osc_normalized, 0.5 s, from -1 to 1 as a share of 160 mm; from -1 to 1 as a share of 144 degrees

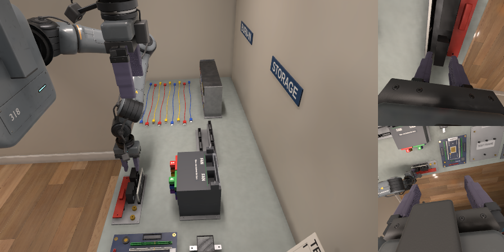R 381 -89 597, 0 0 -100, 0 -100 0, 94. L 246 169 96, 0 0 -100, -100 0 0, 36. Base. Camera 499 -557 806, -1 82 -58, 100 -2 -4

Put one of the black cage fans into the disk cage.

[0.000, 0.000, 0.000, 0.000, 0.000, 0.000, -1.00, 0.000, 0.000, -0.073, 0.000, 0.000, -0.003, 0.24, 0.000, 0.000, 0.000]
